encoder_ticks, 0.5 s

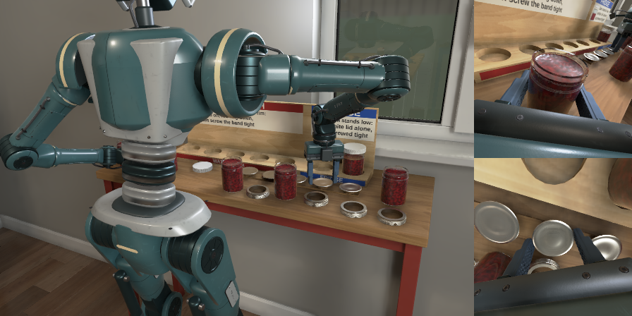R joints 83 58 -113 103 -100 63 -161, 417 -296 30, -1 0 -100, 49 -87 0, 64. L joints -35 38 4 108 133 -36 73, 352 245 55, 69 -70 -17, -71 -70 -1, 68. Torso joints 473. Base. Camera -656 -590 531, 82 45 -36, 47 -88 -5
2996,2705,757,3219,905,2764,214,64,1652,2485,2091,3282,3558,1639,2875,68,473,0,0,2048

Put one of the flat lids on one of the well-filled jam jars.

3080,2668,805,3330,948,2876,247,61,1779,2589,1960,3313,3516,1573,2964,57,475,0,0,2048
